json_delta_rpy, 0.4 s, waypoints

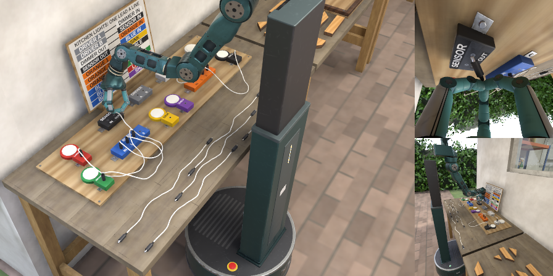R 470 243 78, -40 53 -75, -91 -10 41, 0, tips 0 -5 136, 7 4 138, -7 4 138. Base. Camera -612 1171 1346, 40 -58 -71, -82 -57 1

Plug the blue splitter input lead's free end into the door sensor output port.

{"arm": {"position": {"x": -3.1, "y": 8.1, "z": -8.4}, "rotation": {"roll": -0.3, "pitch": -0.3, "yaw": -0.1}, "grip": 0.03, "thumb": {"thumb_x": 0.0, "thumb_y": 11.1, "thumb_z": -9.3}, "index": {"index_x": -18.1, "index_y": -10.1, "index_z": -16.3}, "middle": {"middle_x": 18.2, "middle_y": -10.1, "middle_z": -16.3}}, "base": {"forward": -0.2, "left": 0.0, "turn_left": 0.0}}
